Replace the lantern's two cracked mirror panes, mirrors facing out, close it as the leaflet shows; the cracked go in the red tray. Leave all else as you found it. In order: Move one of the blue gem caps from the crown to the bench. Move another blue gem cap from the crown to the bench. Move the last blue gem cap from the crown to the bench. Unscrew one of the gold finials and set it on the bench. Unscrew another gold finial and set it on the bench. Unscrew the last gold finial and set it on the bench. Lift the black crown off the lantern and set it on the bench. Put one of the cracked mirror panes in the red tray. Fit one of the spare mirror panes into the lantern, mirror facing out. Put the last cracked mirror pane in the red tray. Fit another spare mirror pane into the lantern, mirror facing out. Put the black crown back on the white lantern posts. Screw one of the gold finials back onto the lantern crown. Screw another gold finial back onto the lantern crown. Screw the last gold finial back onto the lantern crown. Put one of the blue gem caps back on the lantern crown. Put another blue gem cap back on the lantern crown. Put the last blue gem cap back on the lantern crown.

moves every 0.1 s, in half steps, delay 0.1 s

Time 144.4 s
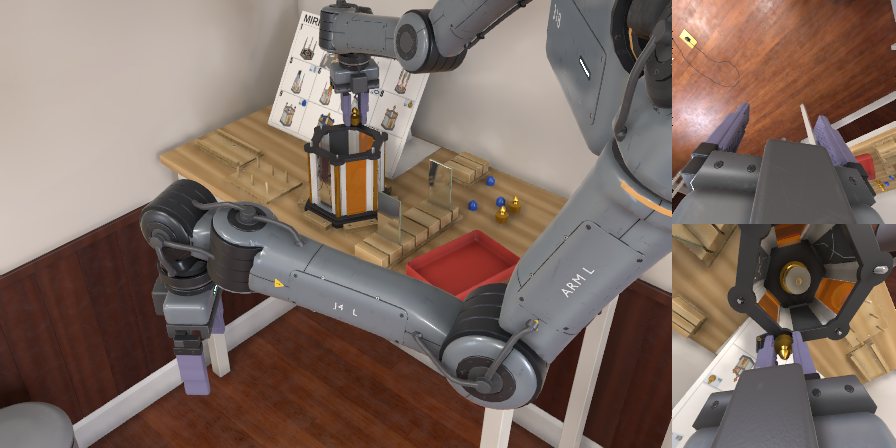C536 R505689606500600500406500467025e535614529 L452671416500600500506500600094e533629377

R502500501500382500500
R502500501501380498500
R502500501501382498500
R502500501500382500500
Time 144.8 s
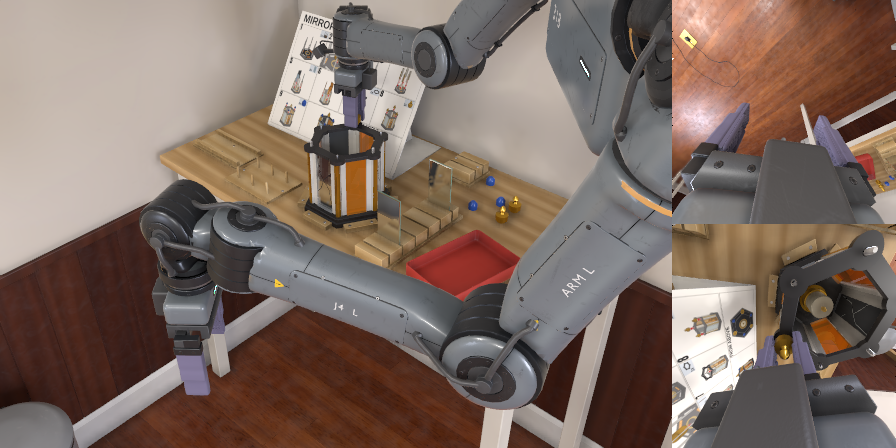C536 R505689606500600500466500406025e542619527 L452671416500600500506500600094e533629377

R502500501500382500500
R502500501500382500500
R502500501500382500500
R501500503500382500500e523498513
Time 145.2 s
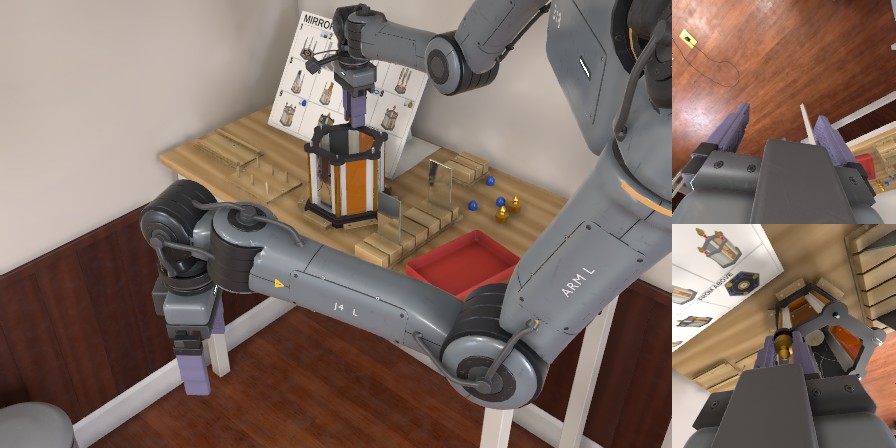C536 R505689606500600500552500414025e547621527 L452671416500600500506500600094e533629377

R501500503500384500500
R501500503500384500500
R501500503500382500500
R501500503502382501500
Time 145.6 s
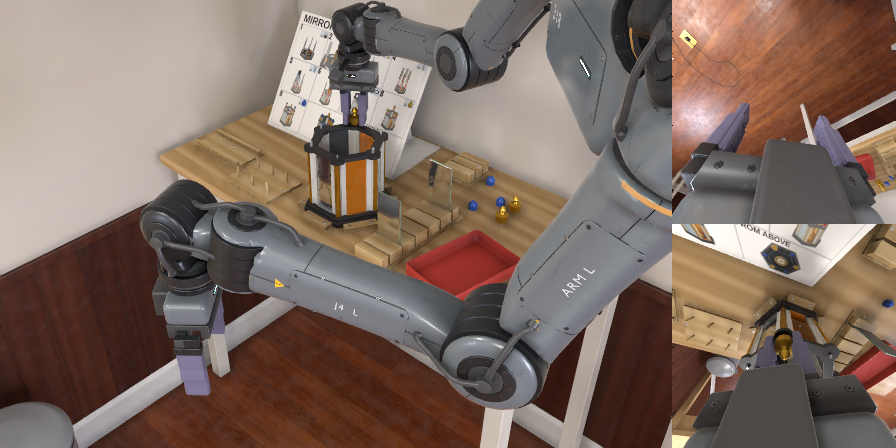C536 R505689606500600499599500486025e550620530 L452671416500600500506500600094e533629377

R501500503502382501500
R499502502500382500500e513474541
R499502502500382500500
R499502502500382500500
